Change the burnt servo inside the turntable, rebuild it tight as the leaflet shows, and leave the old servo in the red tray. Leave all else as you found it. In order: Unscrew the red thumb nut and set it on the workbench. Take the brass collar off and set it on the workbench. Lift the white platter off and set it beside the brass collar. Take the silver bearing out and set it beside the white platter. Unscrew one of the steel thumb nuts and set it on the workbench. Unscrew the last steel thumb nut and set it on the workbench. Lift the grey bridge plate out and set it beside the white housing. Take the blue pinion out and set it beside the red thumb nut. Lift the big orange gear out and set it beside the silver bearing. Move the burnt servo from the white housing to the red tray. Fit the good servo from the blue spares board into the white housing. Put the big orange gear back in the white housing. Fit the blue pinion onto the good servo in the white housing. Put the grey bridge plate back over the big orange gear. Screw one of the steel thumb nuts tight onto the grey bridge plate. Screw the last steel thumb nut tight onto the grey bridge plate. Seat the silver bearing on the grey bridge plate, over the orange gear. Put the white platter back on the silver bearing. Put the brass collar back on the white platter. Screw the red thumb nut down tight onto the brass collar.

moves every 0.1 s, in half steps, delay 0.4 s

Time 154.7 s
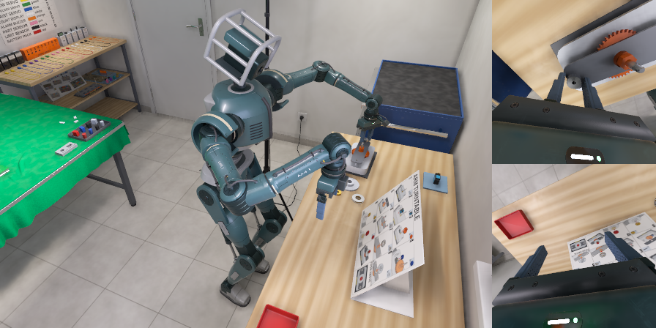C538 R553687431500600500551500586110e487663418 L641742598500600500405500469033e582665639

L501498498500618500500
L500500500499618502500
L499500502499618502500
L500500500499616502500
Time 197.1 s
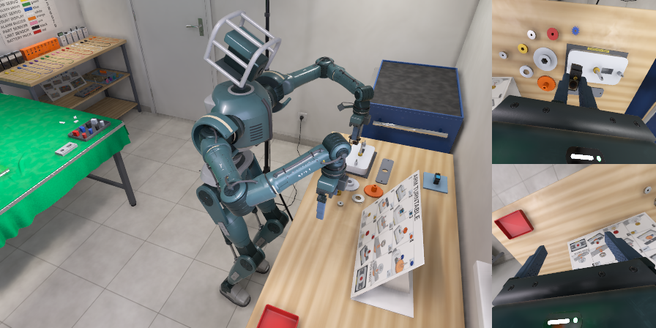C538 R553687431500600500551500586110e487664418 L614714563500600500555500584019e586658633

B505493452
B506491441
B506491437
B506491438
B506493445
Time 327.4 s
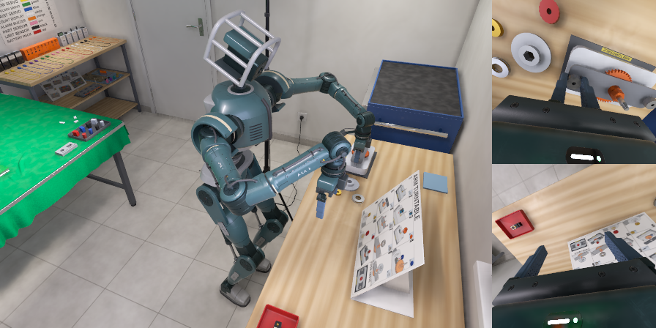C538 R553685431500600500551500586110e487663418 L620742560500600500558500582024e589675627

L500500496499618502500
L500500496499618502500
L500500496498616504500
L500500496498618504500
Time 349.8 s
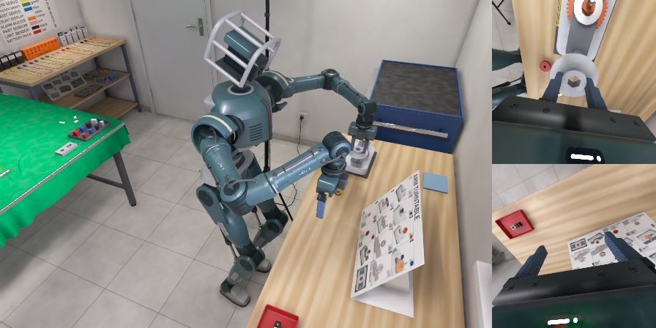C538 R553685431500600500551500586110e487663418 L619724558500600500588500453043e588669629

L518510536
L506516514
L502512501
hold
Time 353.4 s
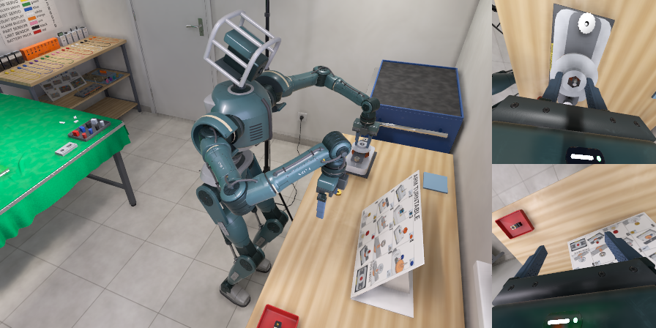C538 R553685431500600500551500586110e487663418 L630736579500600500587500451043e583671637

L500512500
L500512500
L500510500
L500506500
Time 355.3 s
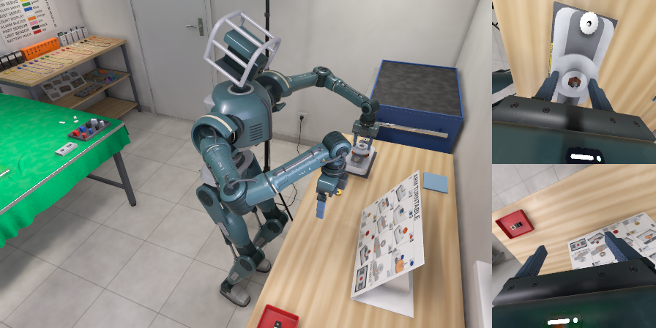C538 R553685431500600500551500586110e487663418 L630738579500600500588500453057e583671637

L447520421e526504459
L447530421
L445532422
L445532422
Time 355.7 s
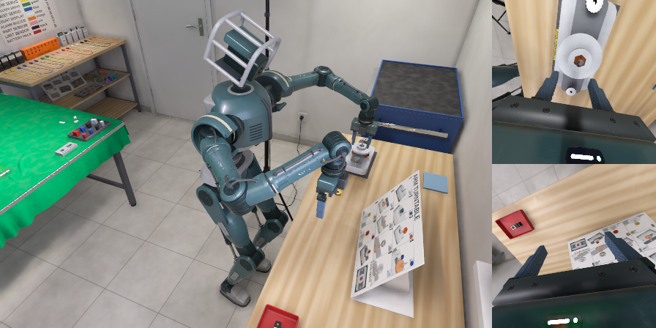C538 R553685431500600500551500586110e487663418 L624731571500600500588500453057e584670635

L445532422
L444532419
L446530423
L445532422
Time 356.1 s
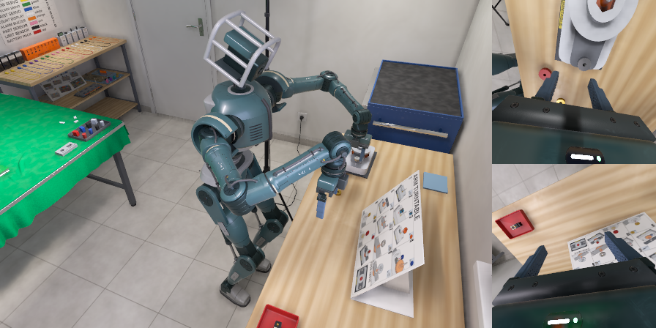C538 R553685431500600500551500586110e487663418 L611738551500600500588500453057e591674623

L448532424e513520427
L455534436
L467532453
L483528476
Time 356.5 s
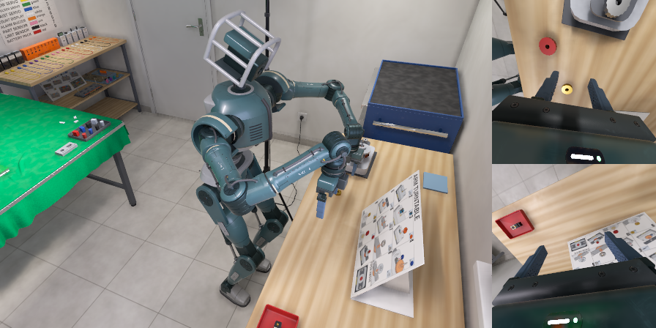C538 R553685431500600500551500586110e487663418 L599745534500600500588500453057e595680608

L495522493
L500514500
hold
hold
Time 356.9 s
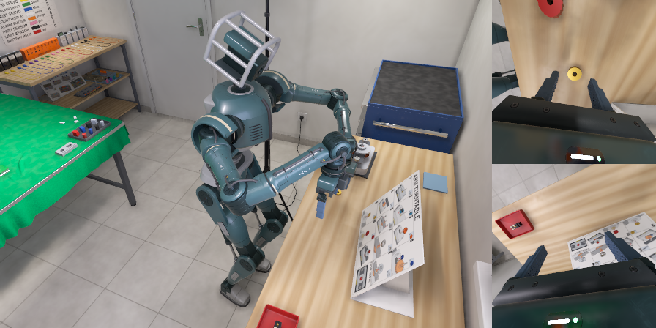C538 R553685431500600500551500586110e487663418 L592752523500600500588500453057e596684597

hold
hold
L503518499500498500487
L504534497
L503534499500500500500
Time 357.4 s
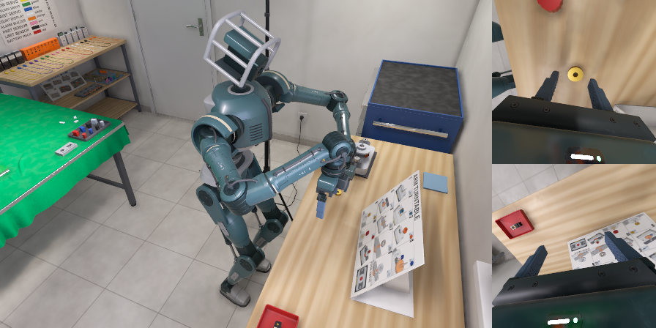C538 R553685431500600500551500586110e487663418 L592754523500600500588500453057e596685597

L500524500
L500512500
hold
hold
hold
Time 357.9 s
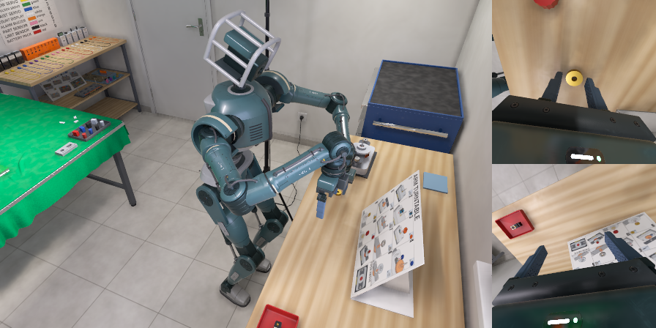C538 R553685431500600500551500586110e487663418 L592759523500600500588500453044e595688596

L500500500500500500476
hold
hold
hold
hold
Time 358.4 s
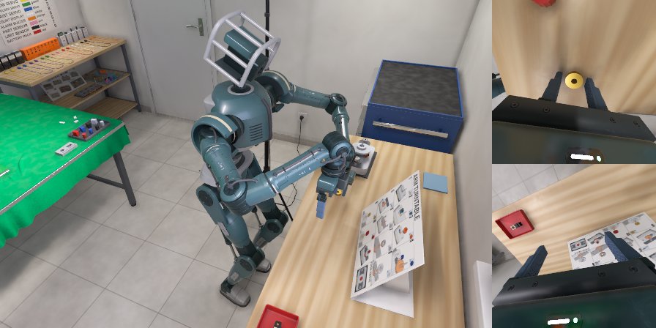C538 R553685431500600500551500586110e487663418 L592760523500600500588500453044e595688596

hold
hold
hold
L500484500
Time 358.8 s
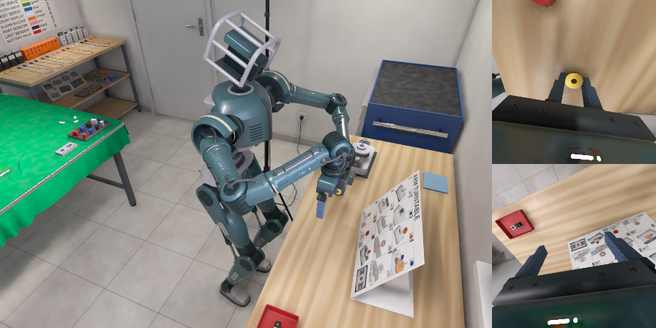C538 R553685431500600500551500586110e487663418 L592760523500600500588500453031e595688596

L503464504
L515440520
L526426537
L541436558
L551454574e492462572
L555464583
L555466583
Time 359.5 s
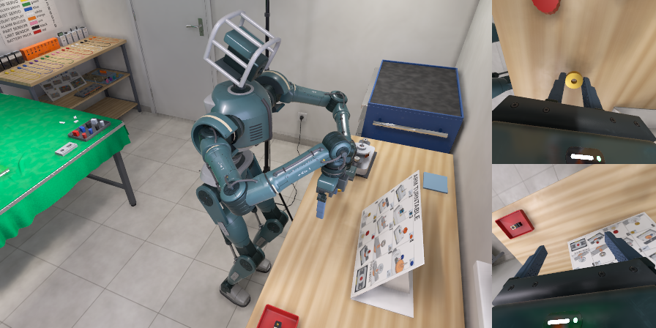C538 R553685431500600500551500586110e487663418 L594751526500600500588500453031e596682602

L557468583
L559466584
L558466586
L557466583
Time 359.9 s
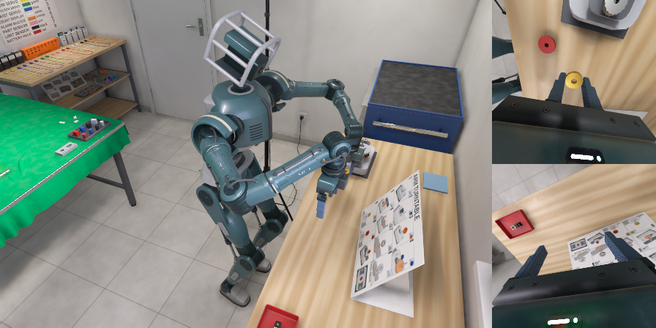C538 R553685431500600500551500586110e487663418 L605741542500600500588500453031e593675618

L556470581
L555470580
L548472570
L536480553
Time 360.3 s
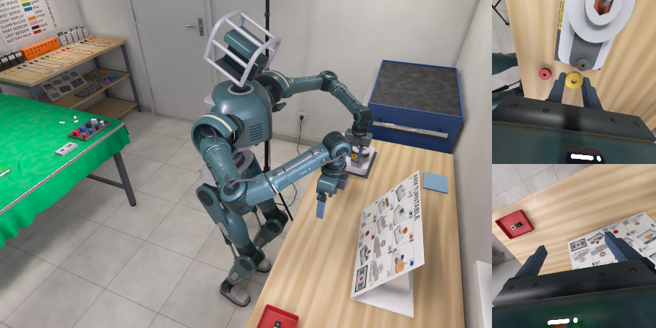C538 R553685431500600500551500586110e487663418 L618733561500600499588500453031e587671631

L521498530
L508512511
L502512501
hold
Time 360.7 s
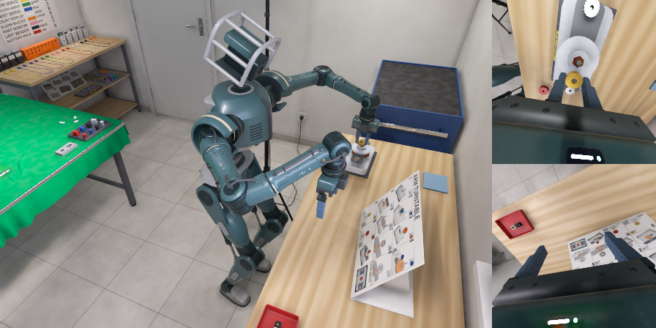C538 R553685431500600500551500586110e487663418 L629727576500600499588500453031e583669637

hold
hold
hold
hold
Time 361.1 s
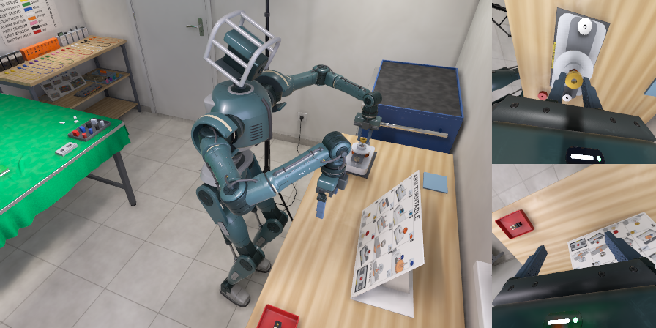C538 R553685431500600500551500586110e487663418 L631728579500600500588500453031e583669637

hold
L498508499
L498514499
L498514499
L500510500
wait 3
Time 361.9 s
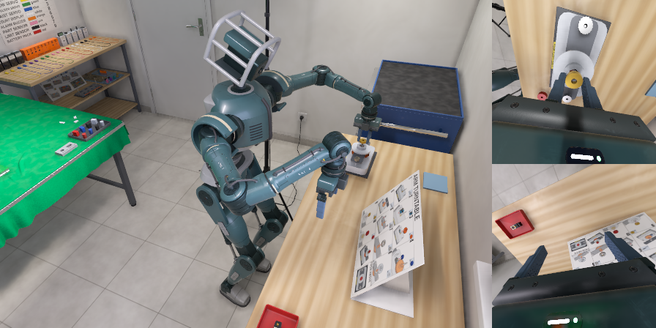C538 R553685431500600500551500586110e487663418 L630730579500600500588500453031e583670637

L500510500
L500520500e500500500
L500520500e504498495
L500512500
L500506500
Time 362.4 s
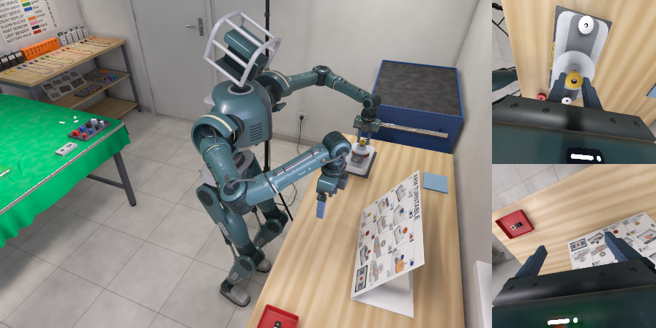C538 R553685431500600500551500586110e487663418 L630732579500600500588500453031e583670637

hold
hold
L499502502502500501518
L499500502
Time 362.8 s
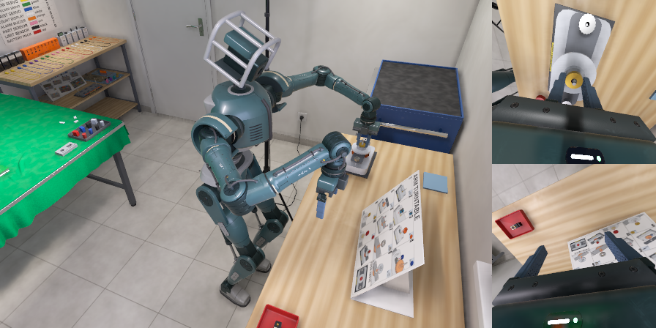C538 R553686431500600500551500586110e487663418 L630735579500600500588500453031e583670637

L500500500500500500500
hold
hold
hold
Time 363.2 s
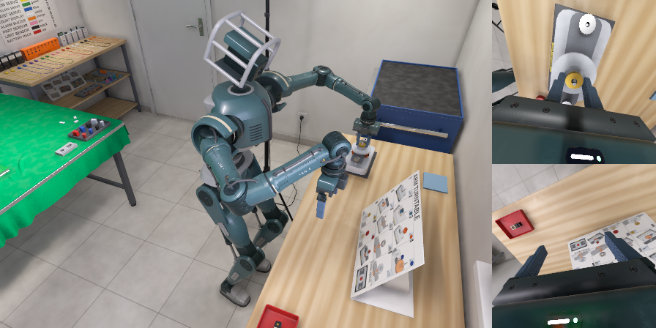C538 R553685431500600500551500586110e487663418 L630735579500600500588500453038e583670637

hold
L498482499500498500500
L495466497500492500500
L478462485500472500500
L460468472500446500500
L441494462500422500500
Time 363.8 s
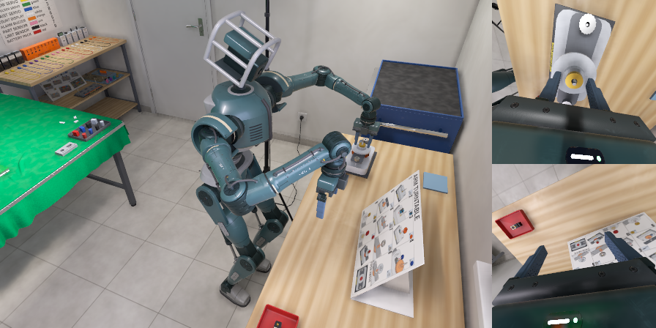C538 R553685431500600500551500586110e487663418 L630735579500600500588500453049e583670637

L429522454500408500500
L423538452500402500500
L422540451500398500500e510512485
L425538453500400500500e513512477
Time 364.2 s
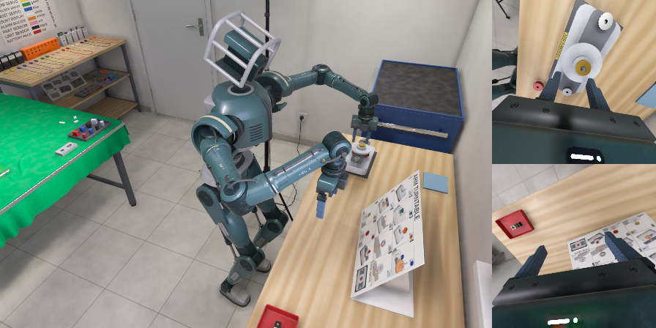C538 R553685431500600500551500586110e487663418 L622728573500600500599500490049e582669638

L425538453500402500500e516514477
L432536458500410500500
L442534463498422499500
L459542474498446499500
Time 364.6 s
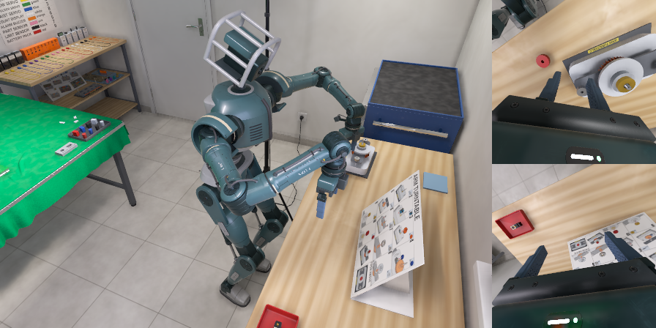C538 R553685431500600500551500586110e487662418 L605736563500600500580500560049e584672635

L476548486500468500500
L489538495500484500500
L498524499
L500512500
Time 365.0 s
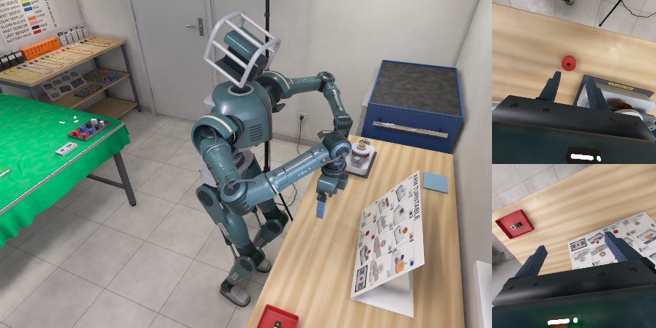C538 R553685431500600500551500586110e487663418 L593745555500600500536500593049e587677629

hold
hold
hold
hold
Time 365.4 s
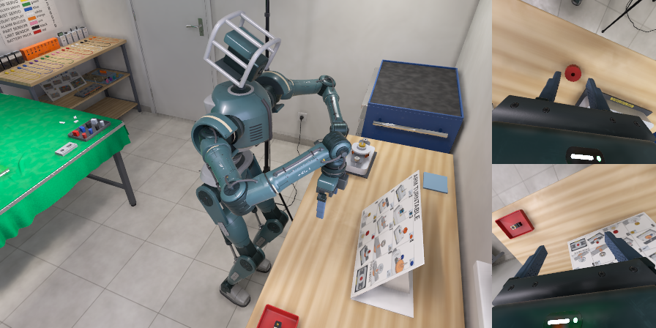C538 R553685431500600500551500586110e487663418 L591751554500600500529500596049e588679628

L501512498
L502526496
L501534498
L500534500
L500528500
L500518500
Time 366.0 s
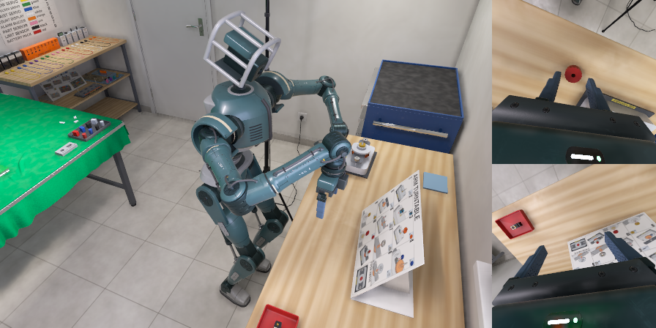C538 R553685431500600500551500586110e487663418 L591753554500600500529500596049e588680627

L500508500
hold
hold
L500500500500500500475
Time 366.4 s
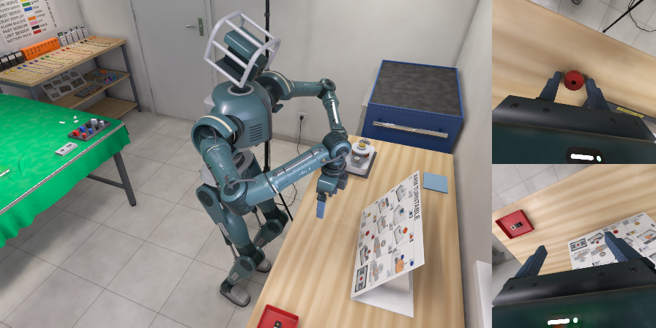C538 R553685431500600500551500586110e487663418 L592760554500600500529500596049e588683626

hold
hold
hold
hold
hold
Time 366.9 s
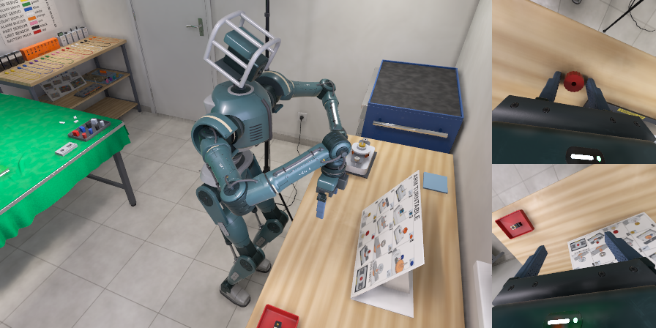C538 R553685431500600500551500586110e487663418 L592760554500600500529500596042e588683626

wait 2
L500482500
L502462501
L505436503500492500500
L513416506500480500500
L531418519500452500500e493460523
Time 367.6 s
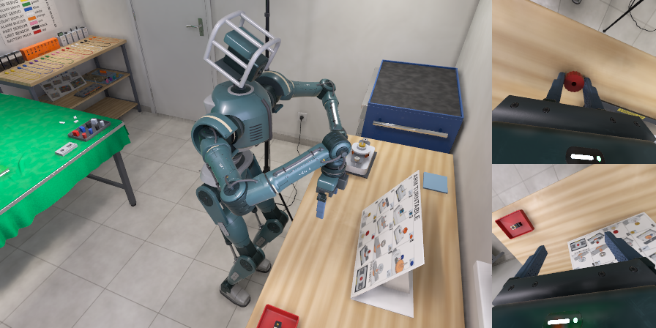C538 R553685431500600500551500586110e487663418 L591760554500600500529500596035e588683626

L550432531502422501500
L563450540502402501500
L566464543500396500500
L568468544500394500500
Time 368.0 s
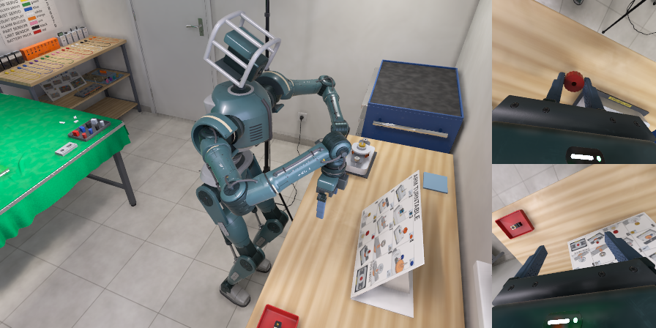C538 R553685431500600500551500586110e487663418 L593747555501600500522500597035e587679629

L568468544501394498500
L568470544501394498500
L567470541501394498500
L561472539501402498500e497488505
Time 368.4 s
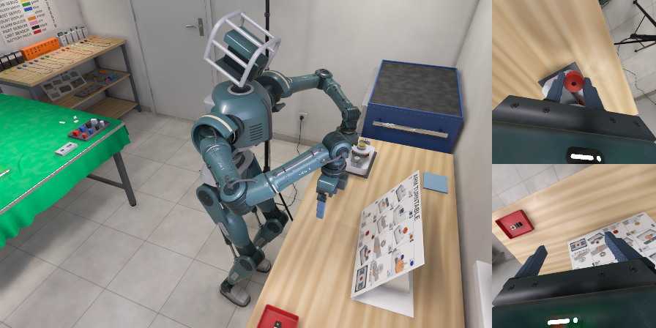C538 R553685431500600500551500586110e487663418 L607734564499600500447500585035e584672636

L554476535501412498500e503486499
L544488528501428498500
L531504519501450498500
L515514510500474500500
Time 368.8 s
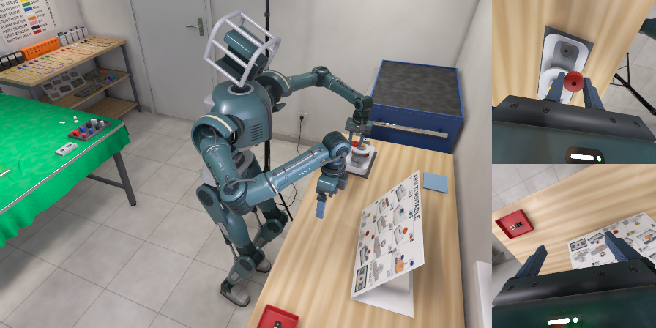C538 R553685431500600500551500586110e487663418 L620728572499600500404499530035e582671637

L505518504
L500512500
L500506500
hold
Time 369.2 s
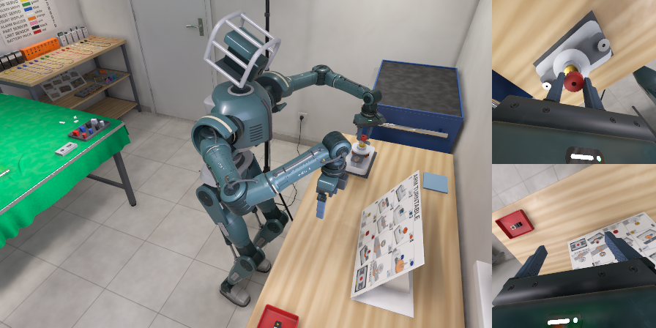C538 R553685431500600500551500586110e488663418 L630726579500600500404500474035e583670637

hold
hold
hold
hold
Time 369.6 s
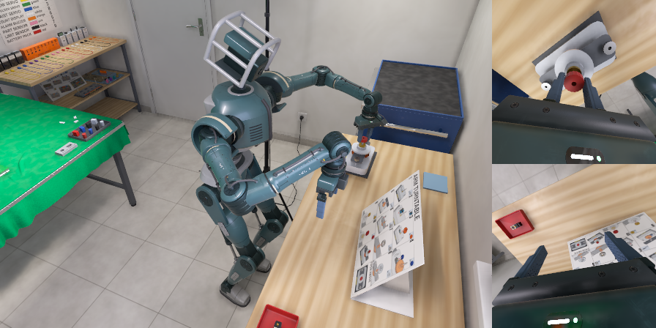C538 R553685431500600500551500586110e488663418 L630728579500600500404499473035e583670637

L500508500
L500516500
L500516500
L500512500
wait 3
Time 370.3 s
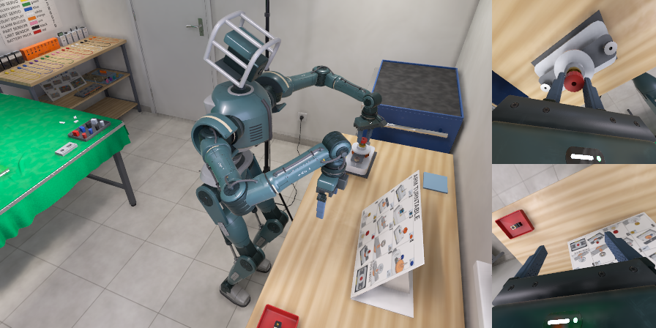C538 R553685431500600500551500586110e488663418 L630731579499600500404499473035e583671637

L500504500500512500500
L500504500500528500500
L500504500500564500500
L500504500500596500500
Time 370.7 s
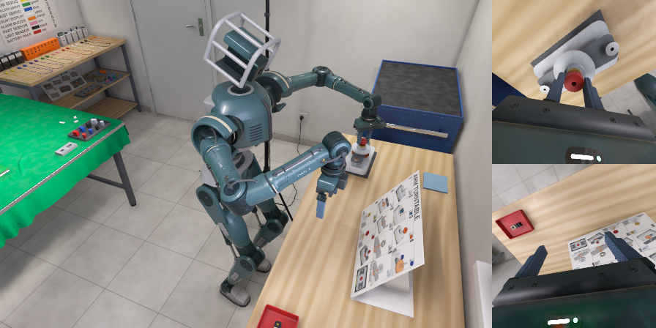C538 R553685431500600500551500586110e488663418 L630731579500600500404500473035e583671637

L500504500500612500500
L500504500499616502500e500496500
L500504500499616502500
L500504500499616502500
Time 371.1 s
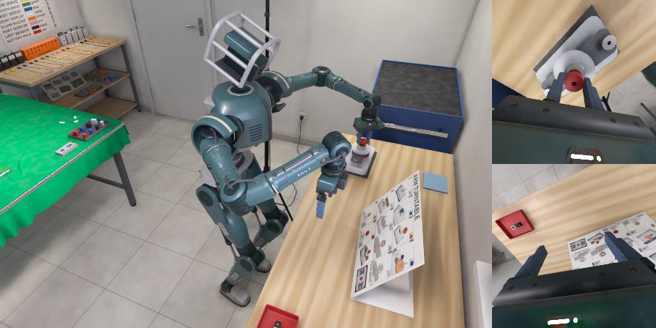C538 R553685431500600500551500586110e488663418 L630731579500600500400500507035e583671637

L500504500501614503500
L500504500501614503500
L500504500501616503500
L500504500501616503500e500496500
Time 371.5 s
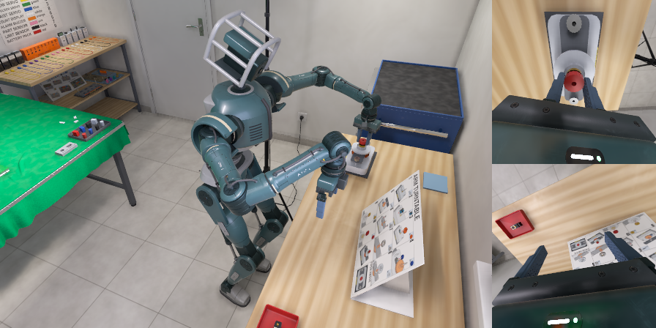C538 R553685431500600500551500586110e487663418 L630731579500600500440500580035e583671637

L500504500501618503500
L500504500501616503500
L500504500501614503500
L500504500501616503500
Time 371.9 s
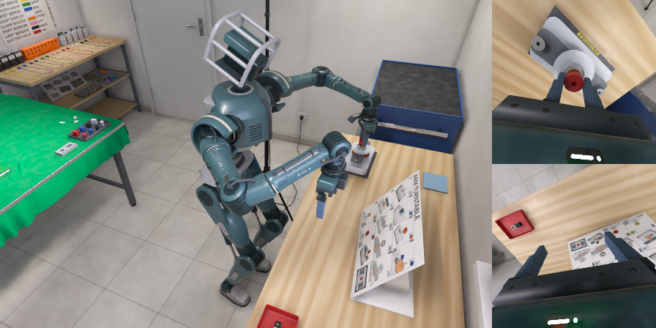C538 R553685431500600500551500586110e487663418 L630731579500600500521500598035e582671637

L500504500499614502500e504494497
L500504500499614502500
L500504500501616503500
L498504499501616503500
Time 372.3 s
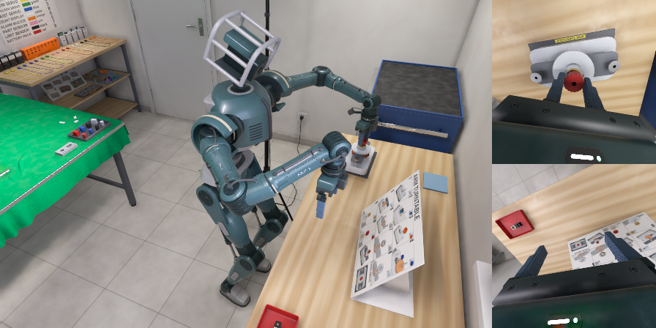C538 R553685431500600500551500586110e487663418 L630731579500600500588500547035e583671637

L498504499501616503500
L498504499501616503500
L498504499501614503500
L498504499501616503500e504492495
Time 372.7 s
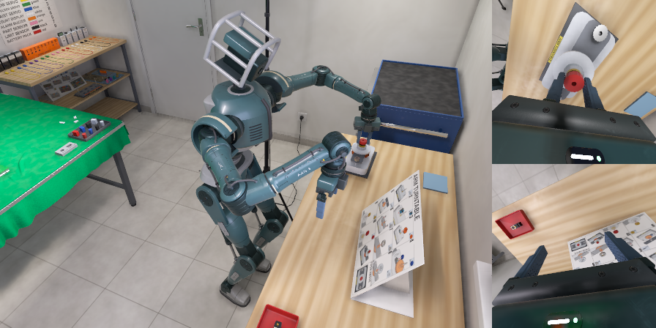C538 R553685431500600500551500586110e487663418 L630731579501600500593499463035e583670637

L498504499501614503500
L498504499503616504500
L500504500503614504500
L500504500502608501500
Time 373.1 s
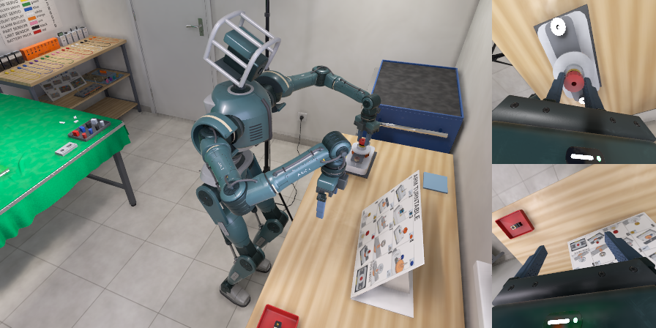C538 R553685431500600500551500586110e487663418 L630732579501600499533499406035e582670637

L500504500502568501500
L500504500502524501500
hold
hold
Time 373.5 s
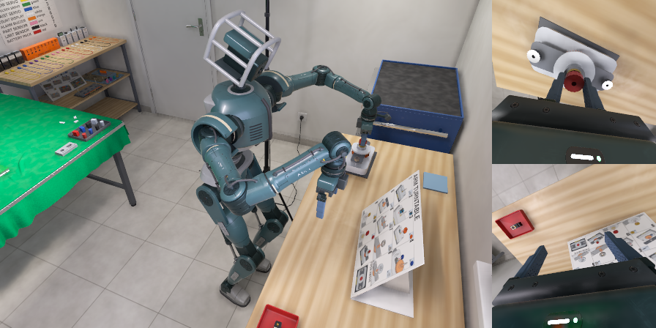C538 R553685431500600500551500586110e487663418 L630732579500600500450500413035e583670637

L500504500500488500515
L500504500500472500509
L500504500502436501500
L500500500501402498500
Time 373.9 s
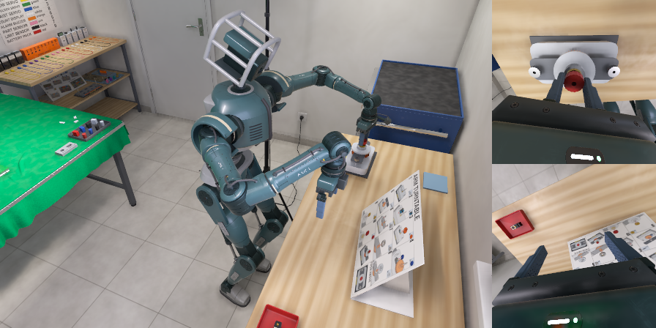C538 R553685431500600500551500586110e487663418 L630732579500600500434500425035e583670637

L500498500501386498500e499496502
L499498502501384498500
L500500500501382498500
L500502500500382500500
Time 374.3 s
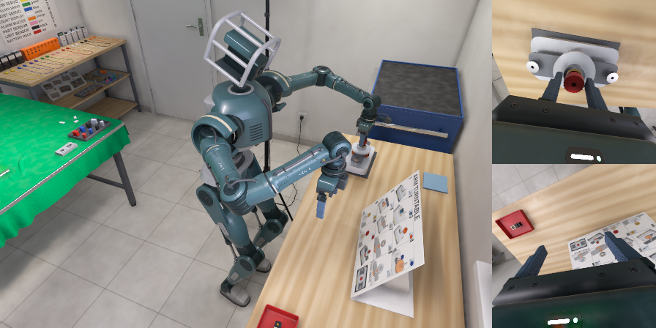C538 R553685431500600500551500586110e487663418 L630732579499600500463500407044e583671637

L500500500500384500500
L500498500500382500500e500498500
L500498500501382498500
L500500500501384498500
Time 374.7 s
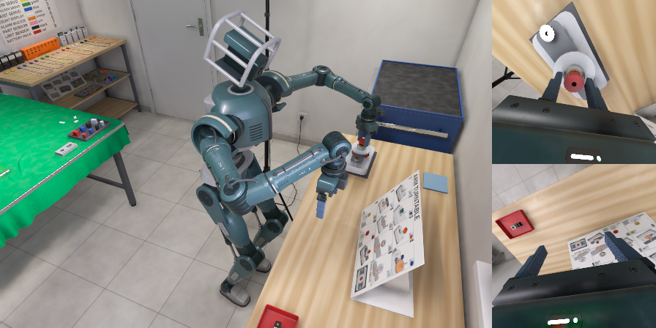C538 R553685431500600500551500586110e487663418 L630732579500600500548500413044e583671637

L498502499500384500500
L500500500500382500500e504496497
L500500500500382500500
L500498500501382498500
